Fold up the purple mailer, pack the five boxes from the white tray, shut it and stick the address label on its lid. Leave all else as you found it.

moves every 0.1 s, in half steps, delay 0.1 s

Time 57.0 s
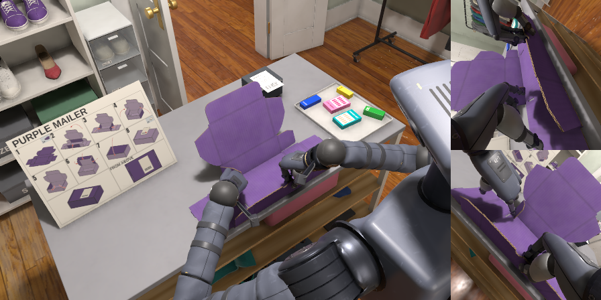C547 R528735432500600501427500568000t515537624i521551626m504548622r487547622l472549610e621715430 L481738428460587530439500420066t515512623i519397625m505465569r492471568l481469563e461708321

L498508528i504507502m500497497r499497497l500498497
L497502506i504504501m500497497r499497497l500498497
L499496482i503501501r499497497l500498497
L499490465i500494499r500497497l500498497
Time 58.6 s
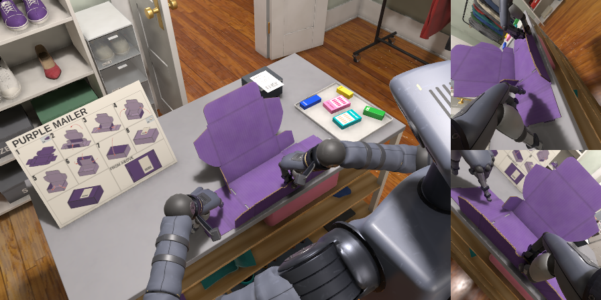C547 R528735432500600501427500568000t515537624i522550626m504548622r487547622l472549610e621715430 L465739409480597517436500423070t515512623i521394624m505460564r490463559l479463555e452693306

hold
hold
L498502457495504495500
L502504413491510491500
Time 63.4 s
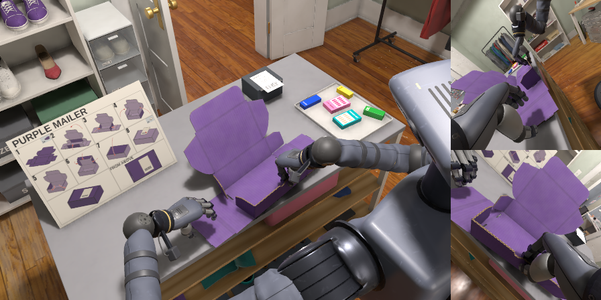C547 R525731431500600500430500571000t514537624i522549625m504549623r487548622l472549610e615714430 L462733397524594524427534440051t515487624i521419625m504422625r487422622l473420610e452691299

R484478496500506500500 L471498490516506472500t500495500i500503500m500501500
R486480496500504500500 L473502490514506474500t500503500i500503500m500499500
R490488497 L486512498510504485500t500502500i500501500
R498496500500502500500 L501526504
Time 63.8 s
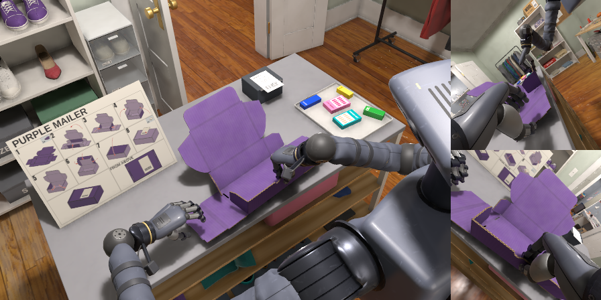C547 R521726430500600500433500574000t514536624i521549625m504548623r487547621l472549610e609713430 L456732396544583534434555449043t515481624i521423626m504423625r487422622l473420610e454697302

L507530505
L511530506
L524518514
L537506521e504506503
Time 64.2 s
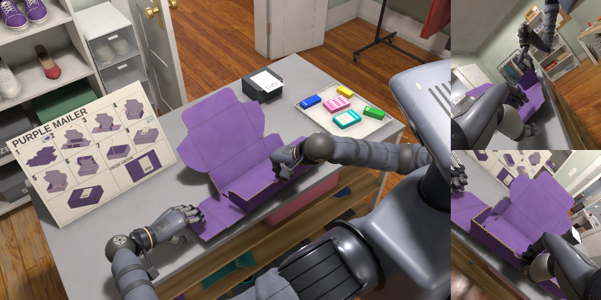C547 R521726430500600500434500575000t514536624i521548625m504548623r487547621l472549610e608713430 L458738397546582535435558451046t515484624i521422626m504423625r487422622l473420610e456701305

L545500527e504504503
R500504500t503529487m500494497 L541496526
R500524498 L526488516
R501544496 L509480505
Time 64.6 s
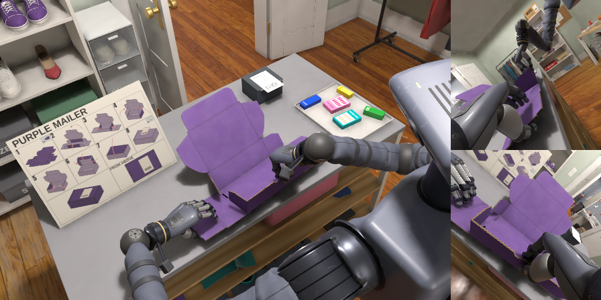C547 R521726431500600500434500575000t514536624i521548625m504548623r487547621l472549610e608713430 L466739402545582535434557451048t515485624i521422626m504423625r487422622l473420610e457702306

R503552494 L500484500
R503548496 L500492500
R502530498 L504496501500510500500t501498500
Rt504531486i497478487m501497497 L508492503500518502500
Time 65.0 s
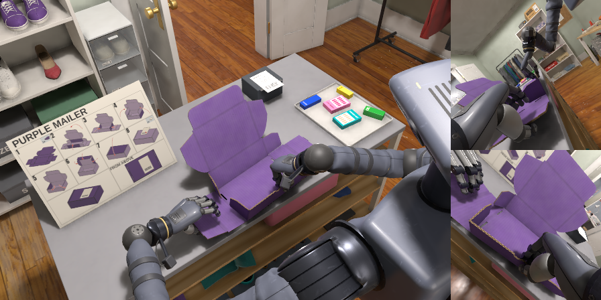C547 R521735430500600501434499575000t514535624i521547624m503547622r487546621l472549610e612716427 L467736403546582535435557451048t515485624i521422626m504423625r487422622l473420610e457701305

L512474512493514509500
L522456517488504516500
L531444521485500522500
L541442526484500526500t500498500
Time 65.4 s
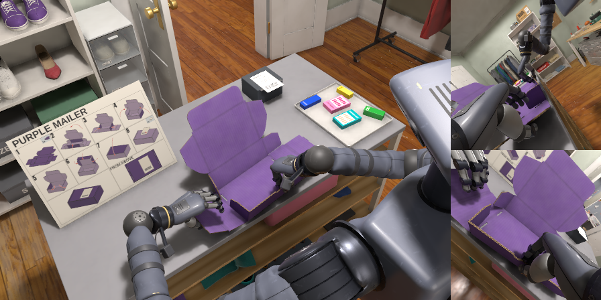C547 R521736430499600501434499575000t514535624i521547624m504547621r487546621l472549610e612717427 L470730404543586527427550454047t516485624i521422626m504423625r487422622l473420610e455699309

L548446533484500526500
L555452538482500526500t500497500
L563460543485500520500
L566468546492500515500e495492562
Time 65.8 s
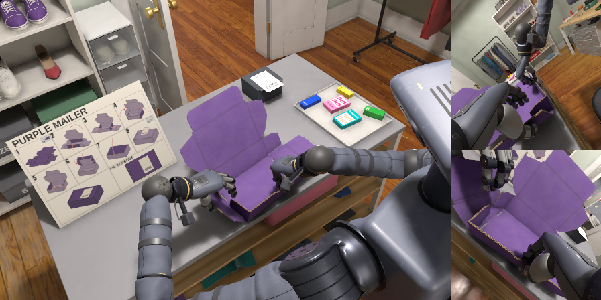C547 R521736429499600501434499575000t514535624i521547624m504548621r487546621l472549610e612717427 L480719410524596515419529450047t515485624i521422626m504423625r487422622l473420610e450693316

L569480544497500508500
L563488541
Rm501497499r501497499 L540496528
L516494512
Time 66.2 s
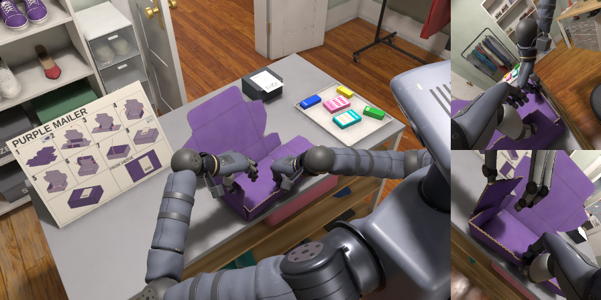C547 R521736429499600501434499575000t514535624i521547624m504548621r487546621l472549610e612717427 L495714419517598511417520448047t515484624i521422626m504423625r487422622l473420610e451693330

L499468496
L488442484
L488456488
hold
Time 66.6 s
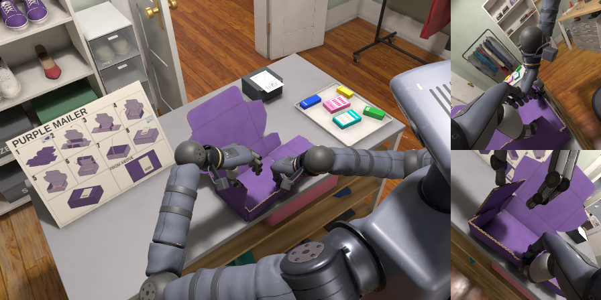C547 R521736430499600501434499575000t514535624i521547624m505548621r487546621l472549610e612717427 L496707418517598512417521449046t515483624i521422626m504423625r487422622l473420610e450691331

Lt500501500
hold
Lt500502500
hold
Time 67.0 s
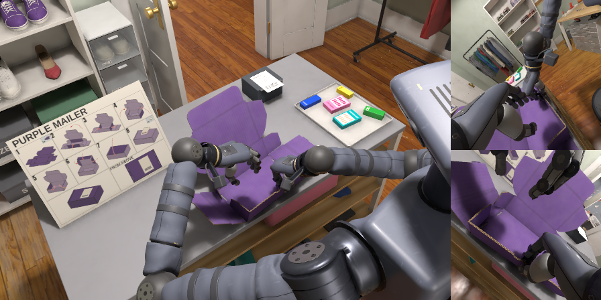C547 R521736429499600501434499575000t514535624i521547624m505548621r487546621l472549610e612717427 L495705418517598512417521449045t515483624i521422626m504423625r487422622l473420610e450690331

hold
L497502504
hold
hold
hold
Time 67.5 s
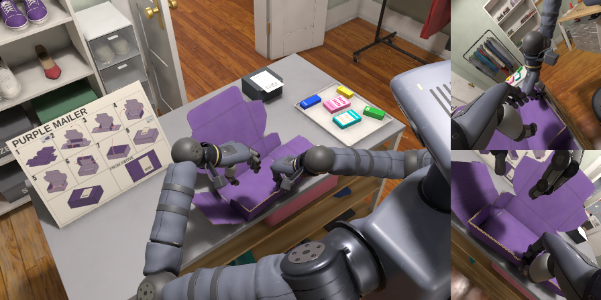C547 R521736429499600501434499575000t514535624i521547624m505548621r487546621l472549610e612717427 L495705418517598512417521449047t515484624i521422626m504423625r487422622l473420610e450690331

Rt502517494i499488494m500498499r501498499 Lt500497500i500502500m500501500r500504500l500504500
Rt500499500i500499500m500499500r500499500 Lt501486498i500508499m500504499
Rt500499500i501502500m500502500r500502500l500502500 Lt500496500i500502500m500501500
Rt500498500i502503500m500504500r500503500l500503500 Lt501486497i500508498m500505499
Rt500498499i501507501m500505500l500505500 Lt499505501i500499501m500501501
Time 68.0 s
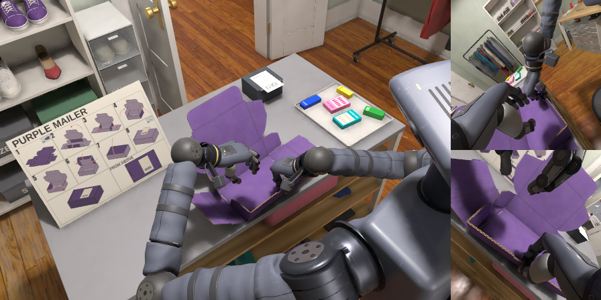C547 R521737430500600500434500575001t514532625i520549624m505548621r487547621l472550610e612717427 L495706418518598511417521449035t516476624i521427625m504425625r487426622l473424610e450690331

Rt500494500i501511501m500509502r500512500l500512500
Rt501487500i501516501m500517503r499524502l500522500 Li500497501
Rt501490500i500516500m500518503r500520501
R500500500t501494500i500513500
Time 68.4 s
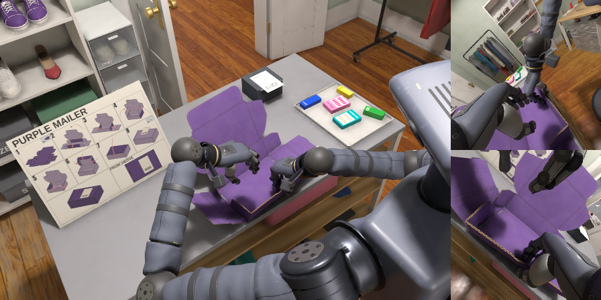C547 R522737430500600500434500575024t514524624i521562625m505562624r487565622l472567610e612717427 L495705418518598511417521449038t515480624i521427626m504426626r487426622l473424610e450690331

Rt500499500m499507501r501505499l500504499
L500500500
hold
hold
hold
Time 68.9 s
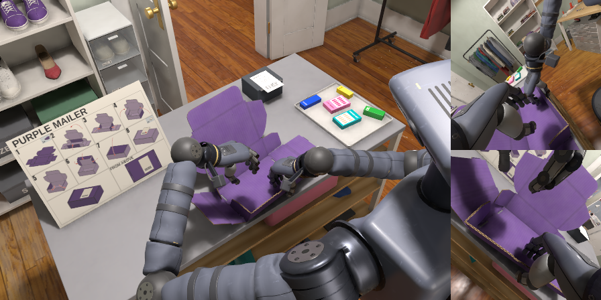C547 R522737430500600500434500575037t515521624i521572625m504572625r488573621l472575609e612717427 L495706418518598511417521449039t515480624i521427626m504426626r487426622l473424610e450690331

R500476500 L496512487498494500500
R502434500e477478521 L485534464496482501500
R512418514 L490546458494464501500
R529432538 L512540475492446503500
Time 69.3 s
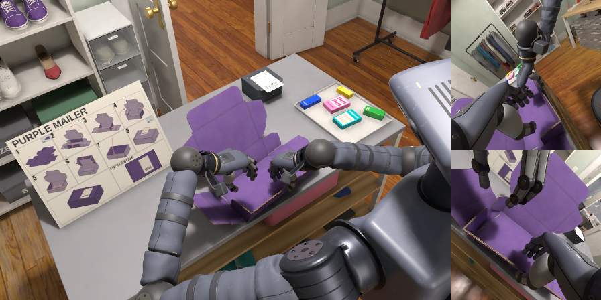C547 R522728430500600500434500575037t515521624i521572625m504572625r488573621l472575609e610715429 L493710414516598511422519440039t515480624i521427626m504426626r487426622l473424610e449690325

R550456562500492500500 L535530499490434503500
R562480577500478500500 L546520517490430503500
R565496584498462500500 L551516523490428503500
R561502583498450500500 L549514525489428505500
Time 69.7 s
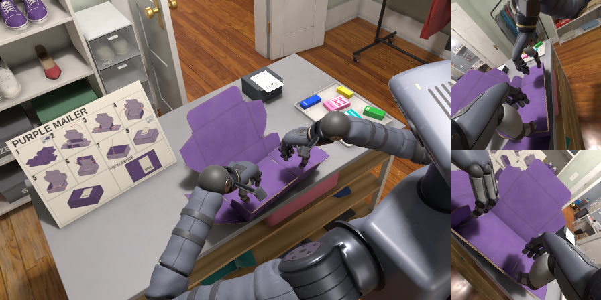C547 R533720444500600500425500566037t515521624i521572625m504572625r488573621l472575609e620709436 L500717414509599509460512409039t515480624i521427626m504426626r487426622l473424610e449692318

R550506586500442500500 L545516523491428505500
R536516590500440500500 L543518522492426503500
R527526595500442500500 L538524519490426503500
R520530598500442502500 L530534516487428504500
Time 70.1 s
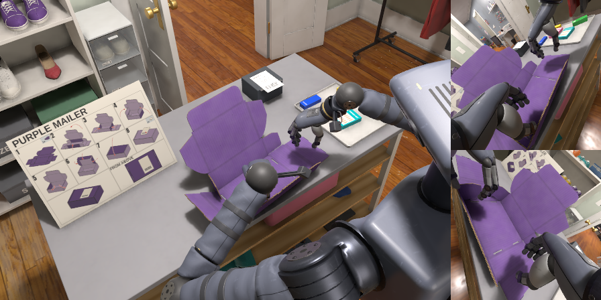C547 R543723463501600500404501528037t515521624i521572625m504572625r488573621l472575609e639701440 L509720418503600505514505401039t515480624i521427626m504426626r487426622l473424610e459703334

R519532598500442502500 L521554511489442505500
R517532595500442500500 L509578505493466503500
R514530587500444500500 L500570500498486502500
R513526579500450500500 L498534498
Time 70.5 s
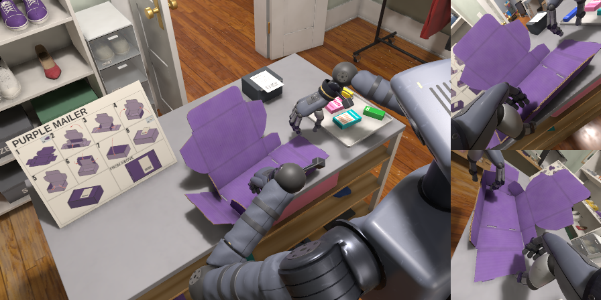C547 R547730485501600499401500485037t515521624i521572625m504572625r488573621l472575609e635695445 L513734420500600500548500412039t515480624i521427626m504426626r487426622l473424610e471713344

R512524570502456500500 L500508498
R510516546502470500500
hold
hold
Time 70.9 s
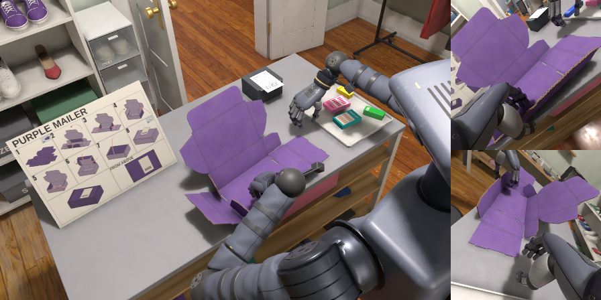C547 R549734497500600499409500459037t515521624i521572625m504572625r488573621l472575609e620689450 L513736420500600500548500412039t515480624i521427626m504426626r487426622l473424610e472715342

R502500498
hold
hold
R500500500
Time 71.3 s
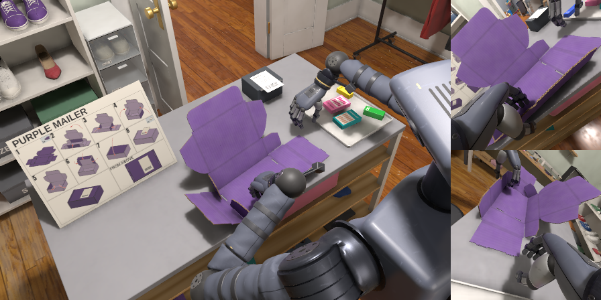C547 R550734497500600500409500459037t515521624i521572625m504572625r488573621l472575609e620688450 L513736420500600500548500412039t515480624i521427626m504426626r487426622l473424610e472715342

hold
L500498498
hold
hold
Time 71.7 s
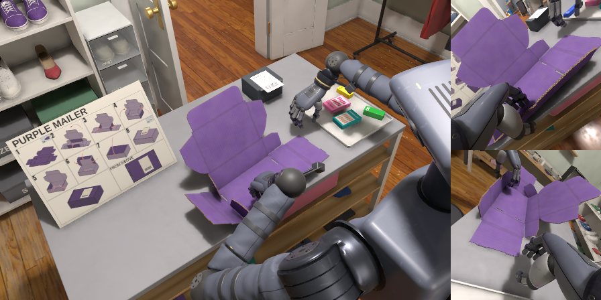C547 R550734496500600500409500459037t515521624i521572625m504572625r488573621l472575609e620688450 L513736420500600500548500412039t515480624i521427626m504426626r487426622l473424610e472715342

Lt500497500i500503500m500503500r500503500l500501500
Lt500494500i500506500m500506500r500506500l500503500
Ll500504500
Lt500495500i500506500m500506500r500506500l500504500
Lt500496500i500506500m500506500r500506500l500504500
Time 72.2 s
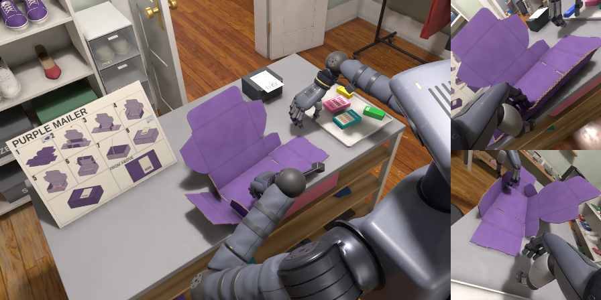C547 R550734497500600500409500459037t515521624i521572625m504572625r488573621l472575609e620689450 L513736420500600500548500412028t515475624i521432626m504431626r487431622l473427610e472714342

Lt500496500i500506500m500506500r500506500l500505500
Lt500496500i500506500m500506500r500506500l500505500
Lt500496500i500506500m500506500r500506500l500505500
Lt500496500i500506500m500506500r500506500l500506500
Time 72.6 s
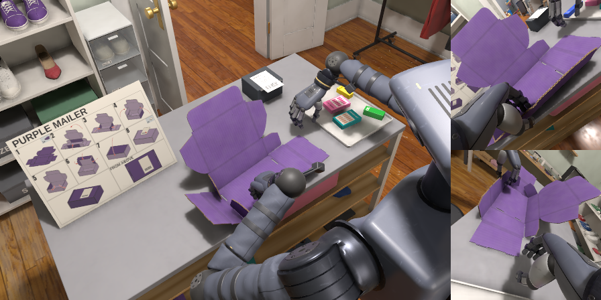C547 R550734497500600500409500459037t515521624i521572625m504572625r488573621l472575609e620689450 L513736420500600500548500412016t515470624i521439626m504439626r487439622l472433610e472714342

Lt500495500i500506500m500506500r500506500l500506500
Lt500495500i500506500m500506500r500506500l500506500
Lt500495500i500506500m500506500r500506500l500506500
Lt500495500m500504499l500506500
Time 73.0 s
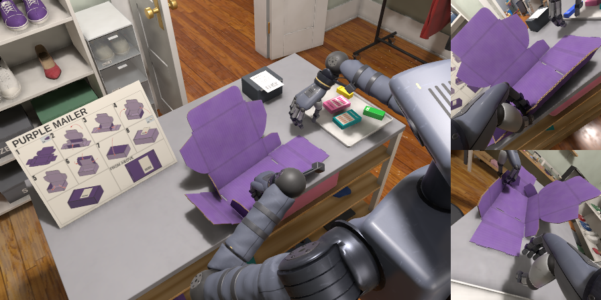C547 R550734497500600500409500459037t515521624i521572625m504572625r488573621l472575609e620689450 L513736420500600500548500412004t515465625i521446626m504446626r487446622l472440610e472714342

Lt501489496i500507497m500503498r500506499l500510500
Lt503476490i499514494m500505497
Lt504466482i498521489m500508495
Ll501502499
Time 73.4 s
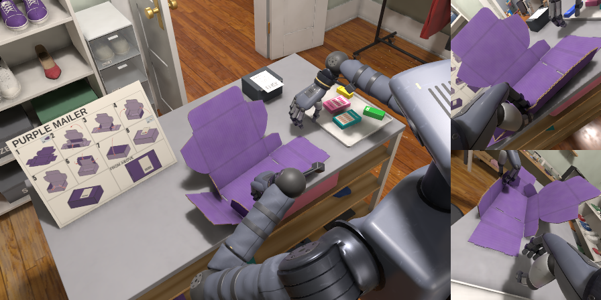C547 R550734497500600500409500459037t515521624i521572625m504572625r488573621l472575609e620689450 L513736420500600500548500412000t516462624i522447626m504449625r487452621l472450610e472714342

Lt504468483i497523489m501509495r501505498
hold
hold
L500502498
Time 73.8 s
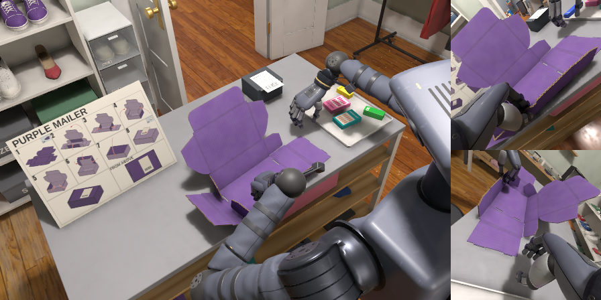C547 R550734497500600500409500459037t515521624i521572625m504572625r488573621l472575609e620688450 L513736420500600500548500412000t516461624i522447626m504450624r487453621l473451609e472714342

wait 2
Rt500489500i500513500m500492501r499492501l500490500
Rt501478501i499515501m501486495r499486496l500487499
Rt501479500i499511501m501486495r500486496l500487498
Rt500486500i499506501m501486494r501486495l503488497
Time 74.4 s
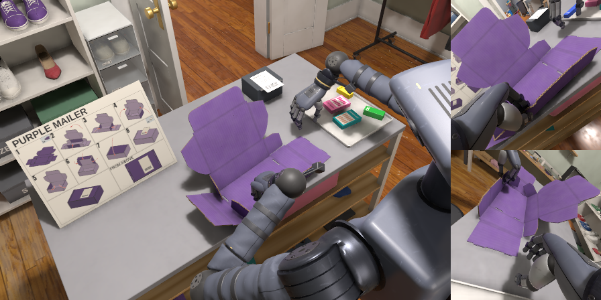C547 R550734497500600500409500459048t515511625i521583626m504565625r487566621l472566609e620689450 L513736420500600501548501412000t516461624i522447626m504450624r487454621l473451609e472715342

Rt500494499i500505500m501487493r502487494l504489496 Lt502468483m501508496r502505498
Ri500506500m500488492r501488493l504489496
Ri500505500m500488491r501488492l504490495
Ri500504500m500489491r501489492l504490494
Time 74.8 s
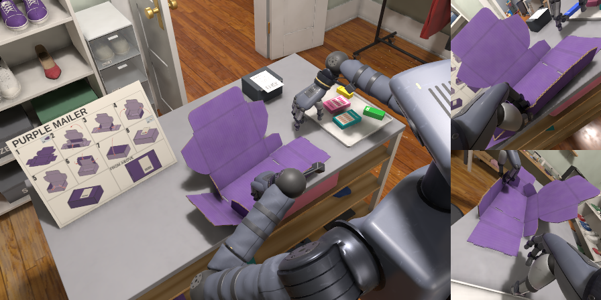C547 R550734497500600500409500459058t515497625i520591626m505548615r489548613l476552604e620689450 L513736420500600501548501412000t516461624i522447626m504450624r488454622l473451609e472714342

Ri500504500m500490490r502490491l504491494
Ri500504500m500491490r503491491l504491493
Ri500505499m500492489r501491490l504492492
Ri501506499m500492489r501492490l503492492
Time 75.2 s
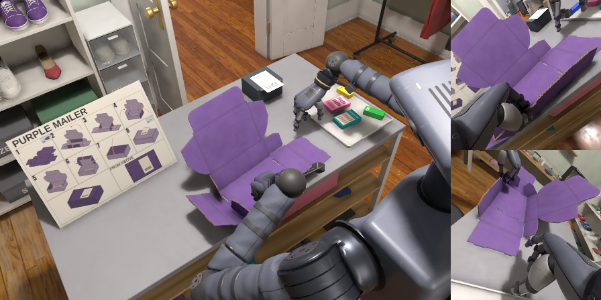C547 R550734497500600500409500459054t515496624i520597626m505535603r490535602l479539597e620689450 L513736420500600501548501412000t516461624i522447626m504450625r488454622l473451609e472714342

Ri501506499m500494490r500493489l504493491
Rm500497492r501493489l504494491
R500498498i500503499m500499494r501495490l504496492 Lt502468484i497524488m501507497r501505497
Rm500500495r500498492l504498493
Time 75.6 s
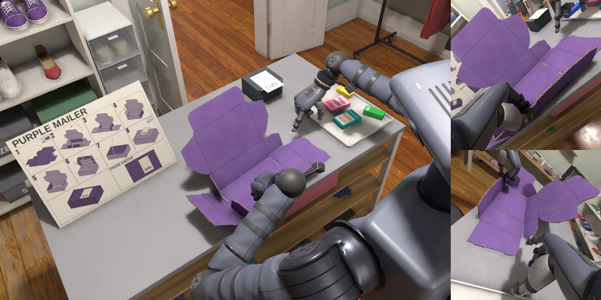C547 R550734497500600500409500459053t515496624i521603625m505526590r492525589l481529586e620689450 L513736420500600501548501412000t516461624i522447626m504450624r488454622l473451609e472714342

Rm500501495l503499495
Rm500501496r499501495l503500495
Rm500501496r499501496l503500495
Rm500501496r499501496 L500502498498498500500
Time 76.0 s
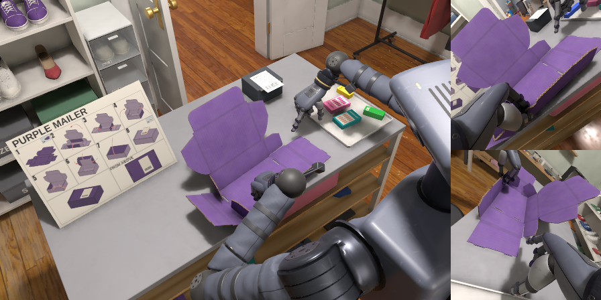C547 R550733496500600500409500459055t515496624i521606624m505527583r492523580l482527579e620689450 L513736420500600501548501412000t516461624i521448626m505450625r488454621l473451609e472714342

R481514503m500502496r499502496l502501496
R450542511m500502496r499502496l502501496
R426552496m500502496r499502496l502501496
R420538462m500502496r500502496l502501495
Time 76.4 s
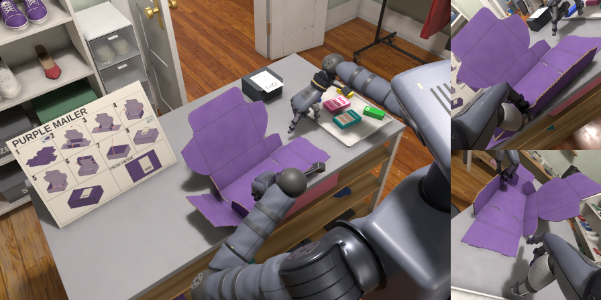C547 R545738497500600500409500459056t515496624i521606624m505529578r492525575l481528574e613688450 L513736419500600500549500413000t516461624i521448626m505450625r488454621l473451609e472715342

R447514448506500503500m500502496r500502496l502501495
R491496448511500506500m500502496r499502497l502501496
R519490452519498509500i502503499m500502496r499502497l502501496 Lt502468483m500505497r500502499
R523490453525498512500i503505498m500503497r499503497l501502496
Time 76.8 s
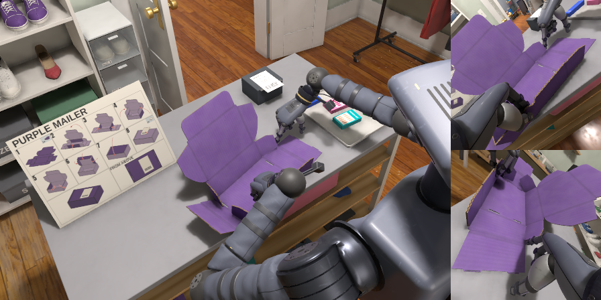C547 R534742489499600504409500459056t515496624i520604625m505532573r492527569l481529568e613694446 L512735419500600500549500413000t516461624i521447626m505451625r489456620l473451609e472715342

R515490454528500514500i503506498m500503497r499503497l501502496e588524480
R505486452528500514500i502506498m500503497r499503497l501502496e571518482
R495488453527498512500i501507498m500503497r499503497l501502496
R486492458527498512500i499504498m500503497r499503497l501502496
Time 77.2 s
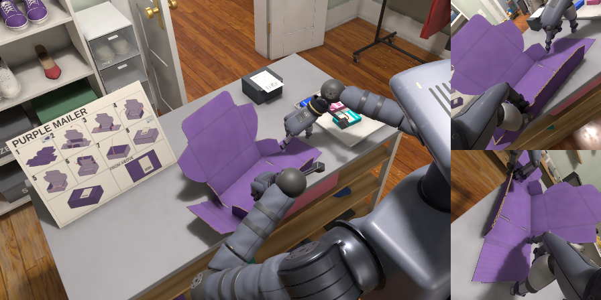C547 R537739479489596524409500459060t515496624i523608624m505536569r491531565l481531564e631700442 L513735419500600500549500413000t516461624i521447626m504451624r488456620l473451609e472715342

R478492454525500512500i498500500m500503497r499503497l501502497
R475490448523500511500i496494502m500503497r499503497l500502497
R468494453517500508500i496494502r499503498l500502497
R458504472507500505500i498494502r499503498l500502497
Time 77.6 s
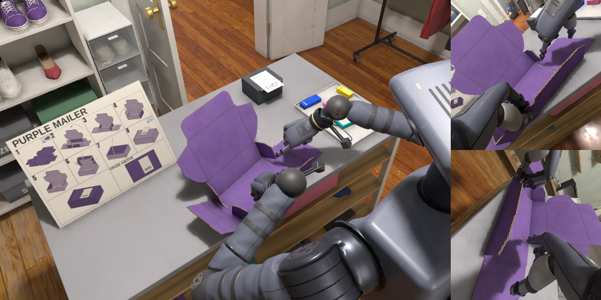C547 R533737469482589542409501459062t515496624i520607623m505540565r491534561l480533559e637704438 L513735419500600500549500413000t516461624i521447626m504451624r488456620l473451609e472715342

R450512493i501493502l500502497
R451518505i503493502l500503497
R465516507i505497501 Lt501468484i498525487m500505498r500501500
R485508504i505500500
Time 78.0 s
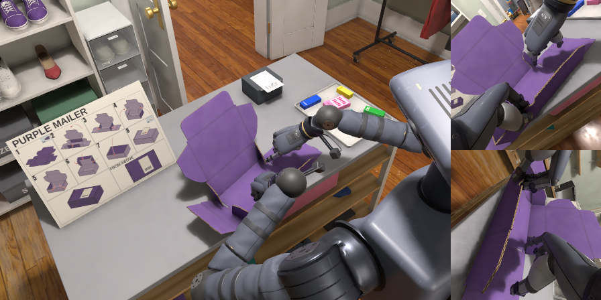C547 R523739466480587545409500459057t515496624i520597627m505541564r490537559l479536555e629707437 L513735419500600500549500413000t516461624i521447626m504451624r488456620l473451609e472715342

R506498501i504505499
R525488495i501509498
R541484496i497511497
R550484501i492512495
